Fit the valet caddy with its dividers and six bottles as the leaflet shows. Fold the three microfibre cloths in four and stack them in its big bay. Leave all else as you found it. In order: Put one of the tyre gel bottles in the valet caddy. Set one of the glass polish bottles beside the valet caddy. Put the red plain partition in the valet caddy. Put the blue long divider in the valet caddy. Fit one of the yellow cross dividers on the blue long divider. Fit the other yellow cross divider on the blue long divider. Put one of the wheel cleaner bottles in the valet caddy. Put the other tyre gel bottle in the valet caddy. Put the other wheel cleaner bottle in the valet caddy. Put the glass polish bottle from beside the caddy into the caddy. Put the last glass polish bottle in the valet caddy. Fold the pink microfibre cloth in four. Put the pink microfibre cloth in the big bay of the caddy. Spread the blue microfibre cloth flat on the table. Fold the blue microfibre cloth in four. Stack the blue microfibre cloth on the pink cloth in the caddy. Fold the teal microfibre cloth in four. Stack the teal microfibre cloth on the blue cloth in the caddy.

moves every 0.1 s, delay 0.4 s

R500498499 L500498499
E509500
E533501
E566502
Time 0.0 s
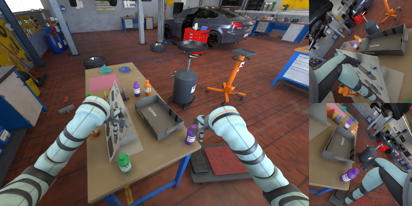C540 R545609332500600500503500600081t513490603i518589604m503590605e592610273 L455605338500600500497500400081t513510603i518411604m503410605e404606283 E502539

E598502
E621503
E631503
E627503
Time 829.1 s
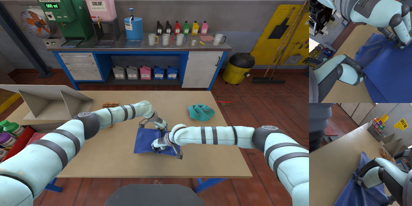C546 R501661316500600500401500517000t514534603i518546604m504548604e589590295 L506661346500600500401500517000t513464603i517453604m504455604e438586306 E500545

Li499523488
Rm500489495
hold
Ri498477488
Lt505468480
L499500499
R500498500 L499496499
R500493500t505533480 L500491499
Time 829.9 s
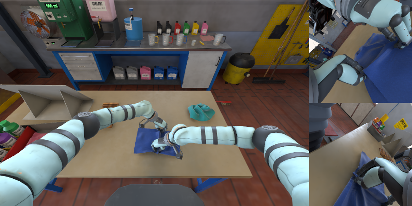C546 R501661316500600500401500517000t514534603i518546604m506547604e589590295 L506661346500600500401500517000t513464603i518454604m503456603e437586306 E500545

R499487500 L500486499
R499484499m499489494 L499483499
R499483498i499476487 L499482498
R499482498 L499481498
R499482498500499500500m498489495 L498481498500499500500
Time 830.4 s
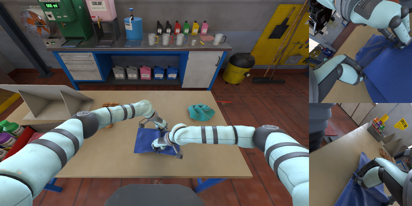C546 R501660316500600500401500517000t513534603i517546605m506547604e590589295 L506660345500600500401500517000t513463603i518453605m503456603e436585306 E500545

R499482499500498501500 L498481499
R499482499500498500500 L497481499500499500500
R499482498500498500500i499476487 L496482498500498500500
R499482498500498500500 L496481498500497500500e491485504
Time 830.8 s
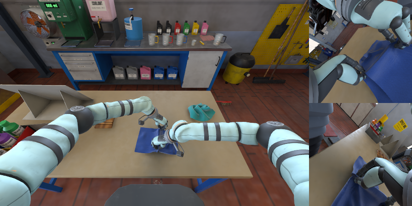C546 R501653316500600500401500517000t513534603i517546605m506547604e591585296 L506653345500600500401500517000t513463603i518453605m503456603e432580308 E500545

R498482497500498500500 L497481497e493484504
R498483498500498500500t505534479m499489494 L497481497500498500500
R499482498500498500500 L496482498500498500500
R498482498500498500500 L496482498500498500500
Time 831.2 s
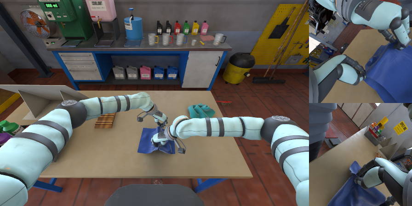C546 R501646316500600500401500514000t513534603i517546605m505546604e592581298 L505645345500600501401499514000t513463603i518453605m503456603e428575309 E500545

R497482498500497500500 L495482498499497500500
R497483498499497500500 L494482498499497500500
R496483498499497500500 L492483498500497500500
R495483497500497500500 L491483498500497500500
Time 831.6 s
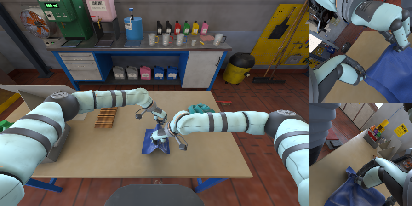C546 R501638315500600500401500511000t513534603i517546605m501546604e593576300 L503637345499600501401499511000t513463603i518453605m503456603e424568311 E500545

R494483497500497500500 L491484498500497500500
R494483498500496500500 L490484498500497500500
R494483498500496500500 L490484498500496500500
R493483498500496500500 L490484498500496500500
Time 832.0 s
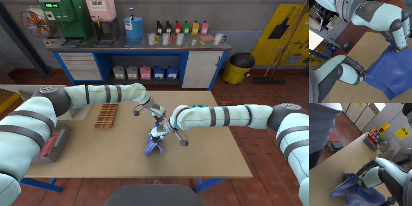C546 R499631315500600500400500506000t513534603i517546605m501545604e592570302 L501630344499600500400499506000t513463603i518453605m503456603e419562311 E500545

R493484498500496500500 L490485498500497500500m501509496
R494486498500497500500 L491486498500497500500
R495487498500497500500 L493487498500497500500
R496490498 L495490498500498500500
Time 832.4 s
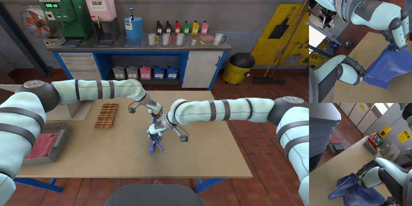C546 R497624314500600500400500501000t513534603i517546605m501545604e591566304 L497623344499600501400499501000t513463603i518453605m503456603e414557310 E500545

R497492498500499500500 L496493498i498523488
L498496498e500495500
R500498499 Le502497501
L500498500500499500500
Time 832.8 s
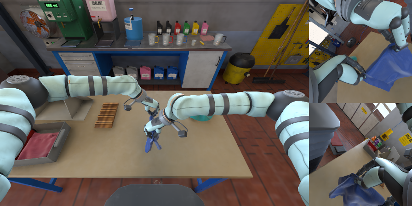C546 R494617314500600500400500495000t513534603i517546605m501545604e588561306 L493617343499600501400499495000t513463603i518453605m502457603e409552309 E500545

hold
L500498499500500500500i498523487
hold
hold
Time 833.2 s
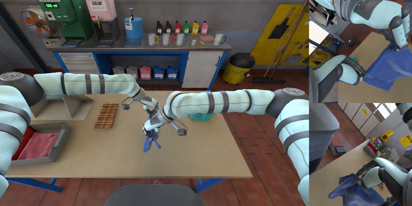C546 R493616314500600500400500494000t513534603i517546605m501545604e588561307 L492616343499600500400499495000t512463603i518454605m502457603e409550309 E500545

Lm503509495
hold
hold
hold
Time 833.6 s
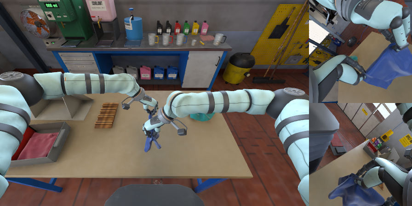C546 R494616314500600500400500494000t513534603i517546605m501545604e588561306 L492615343499600500400499494000t512463603i518454605m502457603e409550309 E500545

hold
hold
hold
hold
